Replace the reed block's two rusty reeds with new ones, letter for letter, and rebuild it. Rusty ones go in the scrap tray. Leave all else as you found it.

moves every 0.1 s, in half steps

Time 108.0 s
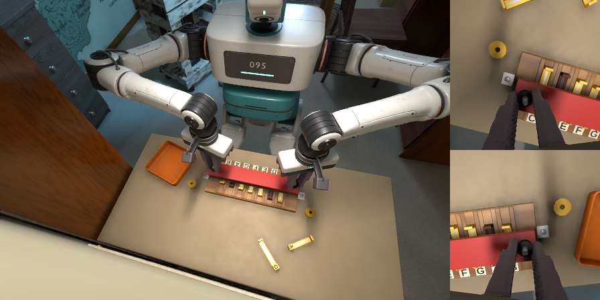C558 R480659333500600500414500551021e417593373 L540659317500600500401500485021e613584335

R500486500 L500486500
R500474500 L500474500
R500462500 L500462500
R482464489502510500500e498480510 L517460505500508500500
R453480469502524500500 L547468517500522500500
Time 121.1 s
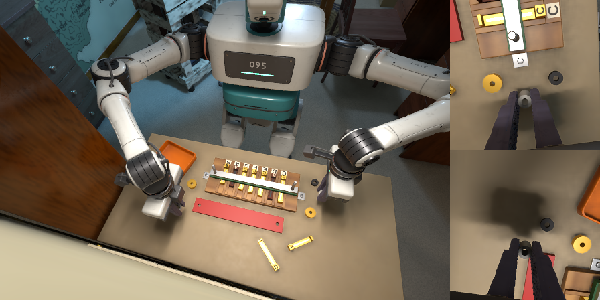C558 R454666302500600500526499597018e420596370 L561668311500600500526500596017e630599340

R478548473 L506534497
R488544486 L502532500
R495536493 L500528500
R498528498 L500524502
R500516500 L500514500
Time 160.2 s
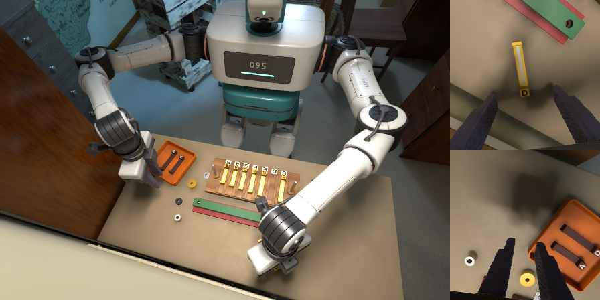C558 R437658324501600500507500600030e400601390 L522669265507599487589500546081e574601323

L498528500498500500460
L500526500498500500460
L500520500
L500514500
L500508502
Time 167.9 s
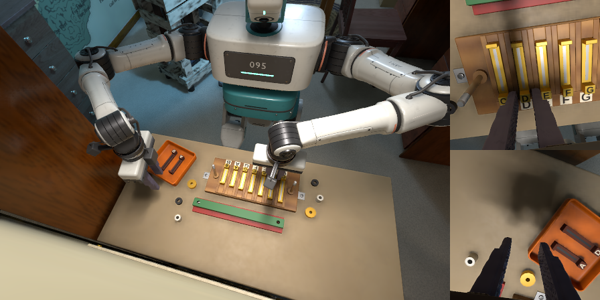C558 R437658324501600500508500600040e400601390 L528667329504599515404500526021e598586329

R508500497500502500500 L502472486496528501500
R511500494500504500500 L500480476496534503500
R515500494500504500500 L499486468498534502500
R521500491500504500500 L500490464498534500500
R523502488500506500500 L500490462498534500500
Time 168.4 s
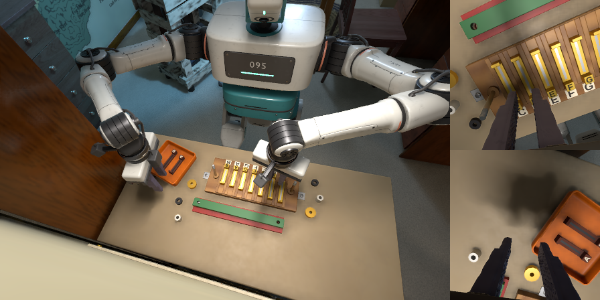C558 R440658323500600500511500599040e402600387 L528662322506599510416500554021e597586328

R528502486 L500492462496534503500e490500498
R532500485500504500500 L500496460496534503500e494500499
R536500482500504500500 L500498460496534503500
R537502480500504500500 L498498460498534502500
R538504482500504500500 L498498460498534502500
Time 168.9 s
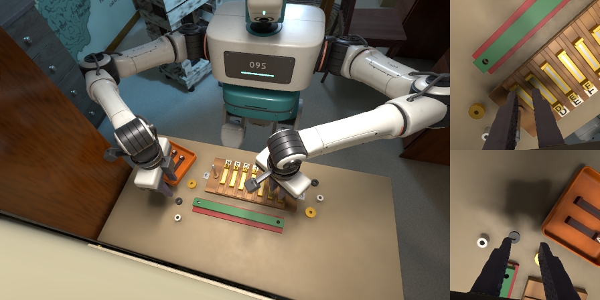C558 R449658318500600500515500599040e408600380 L528660311507600506437500578021e595587327

R538504482500504500500 L500502460496534503500
R538506482498504500500e525492476 L498502462496534503500
R538506482498504500500 L498504462499534504500
R536506482500504500500 L498506464499534504500
R534510483500504500500 L499506466498534502500
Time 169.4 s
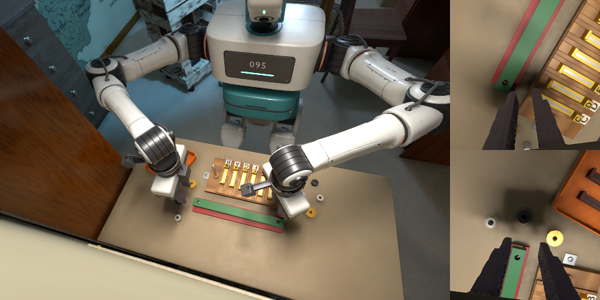C558 R459660313500600500519500598040e415599373 L527661301505600502466500594021e594590326

R530512485500504500500 L500508472498534502500
R526512488500504498500 L498508476499534504500
R521512489500504498500 L499508478499534504500
R517512491500506500500 L497510482499534504500
R511514494 L498512488501534504500
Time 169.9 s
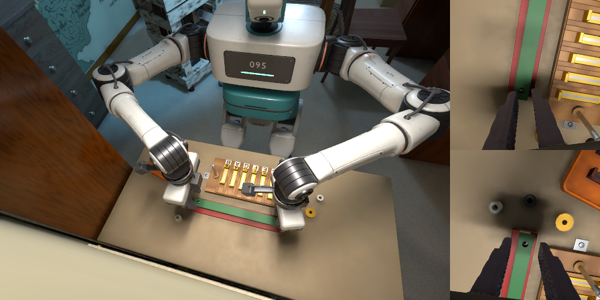C558 R466663310500600500523500597040e420600369 L527664294502600500498500600021e593594325

R508514497498504500500 L501510492500534502500
R504510497498504500500 L499508496500534502500
R500506500500504500500 L498506500501532504500
R500504500 L500504500500520502500
hold
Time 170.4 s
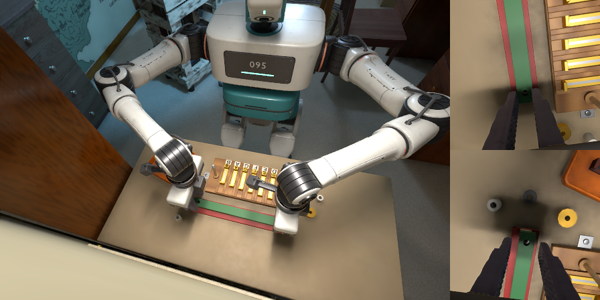C558 R467666309500600500526500596040e420601368 L527666293500600500527500596021e595596325

hold
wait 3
L498500500500500500518
hold
L500500500
hold
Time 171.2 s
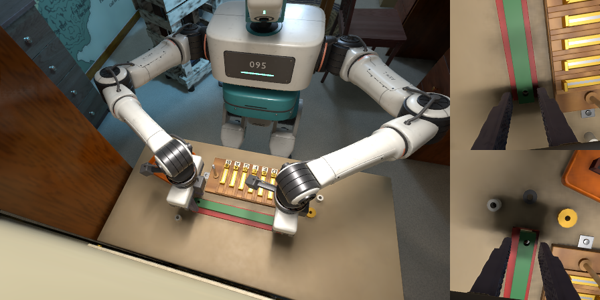C558 R467666309500600500526500596040e420601368 L526666293500600500527500596038e594596325

hold
hold
R500504502 L500504500
R499512504500502500500 L500512500
R499520504 L500520500500502500500
R500526502 L500526500
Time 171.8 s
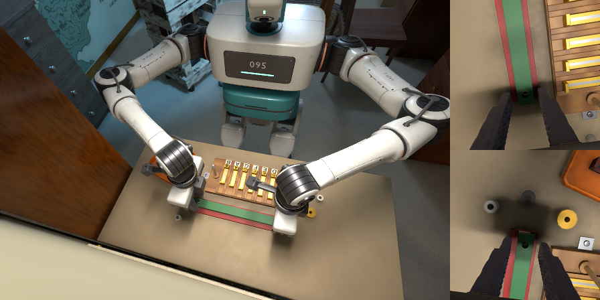C558 R467668310500600500527500596040e420602368 L527668293500600500527500596039e594597324

R500524500 L500524500
R500518500 L500518500
R500510500 L500510500
L500504500
L500502500
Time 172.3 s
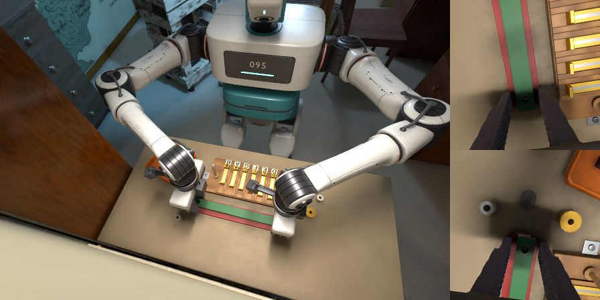C558 R467672310500600500527500596040e419604368 L527672293500600500528500596039e594599324

hold
hold
R500500500500500500460 L500500500500500500461
hold
hold
hold
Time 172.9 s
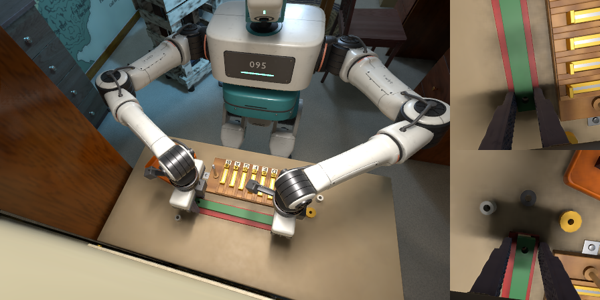C558 R467672310500600500527500596036e419604368 L527672293500600500528500596024e594599324

hold
hold
hold
hold
R500494500 L500492500e498488502
R500484500 L500482500
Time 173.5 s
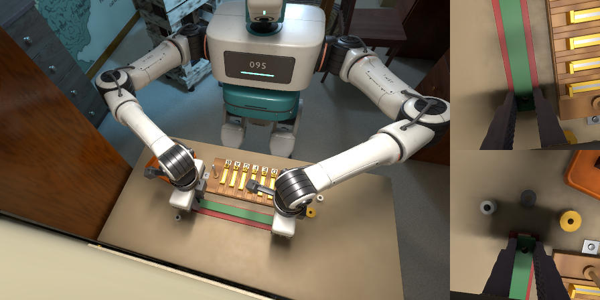C558 R467671310500600500527500596024e419604368 L527671293500600500528500596024e594598324

R503464504 L501464506
R506444511 L506444513
R516432526 L514432526
R525430543 L525430545500498500500
R531438554 L531438556
